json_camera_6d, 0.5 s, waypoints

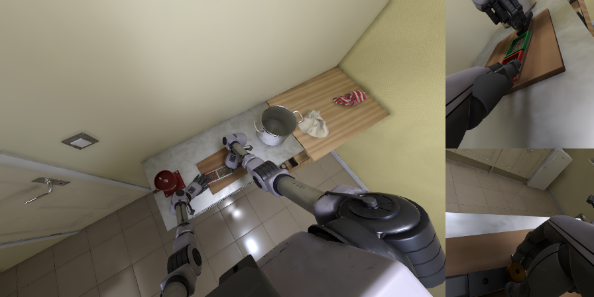R 70 117 981, -2 35 93, -31 89 -34, 26, tips 15 27 124, 22 68 125, 5 68 125, -11 40 66, -27 38 59. L -151 273 982, 8 24 97, -58 80 -15, 29, tips 55 -104 74, 30 -143 97, 5 -153 102, -20 -144 97, -44 -119 89. Base. Head -32 69. Camera 1006, 0 -36 -93
{"right": {"position": [0.070, 0.117, 0.981], "rotation": [0.949, 0.299, -0.096, -0.314, 0.886, -0.342], "gripper": 0.026, "thumb": [0.015, 0.027, 0.124], "index": [0.022, 0.068, 0.125], "middle": [0.005, 0.068, 0.125], "ring": [-0.011, 0.040, 0.066], "little": [-0.027, 0.038, 0.059]}, "left": {"position": [-0.151, 0.273, 0.982], "rotation": [0.812, 0.549, -0.198, -0.579, 0.802, -0.148], "gripper": 0.029, "thumb": [0.055, -0.104, 0.074], "index": [0.030, -0.143, 0.097], "middle": [0.005, -0.153, 0.102], "ring": [-0.020, -0.144, 0.097], "little": [-0.044, -0.119, 0.089]}, "base": [0.000, 0.000, 0.000], "head": [-0.557, 1.201]}

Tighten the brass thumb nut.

{"right": {"position": [0.072, 0.119, 0.981], "rotation": [0.977, 0.198, -0.078, -0.213, 0.910, -0.355], "gripper": 0.026, "thumb": [0.015, 0.026, 0.125], "index": [0.022, 0.066, 0.126], "middle": [0.005, 0.066, 0.125], "ring": [-0.011, 0.040, 0.067], "little": [-0.027, 0.038, 0.060]}, "left": {"position": [-0.152, 0.281, 0.986], "rotation": [0.815, 0.541, -0.209, -0.577, 0.791, -0.203], "gripper": 0.014, "thumb": [0.055, -0.104, 0.074], "index": [0.030, -0.144, 0.096], "middle": [0.005, -0.132, 0.120], "ring": [-0.021, -0.144, 0.097], "little": [-0.045, -0.122, 0.085]}, "base": [0.000, 0.000, 0.000], "head": [-0.556, 1.201]}
